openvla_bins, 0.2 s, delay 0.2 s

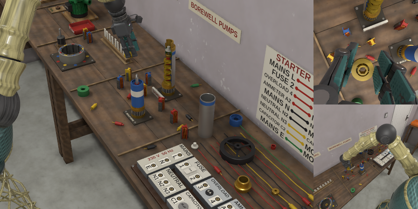R -107 -231 2047, 28 79 54, -14 59 -80, 38. Base. Camera 1248, -1 -80 -59

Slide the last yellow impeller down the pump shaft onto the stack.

137 138 93 128 133 131 65 128 128 128
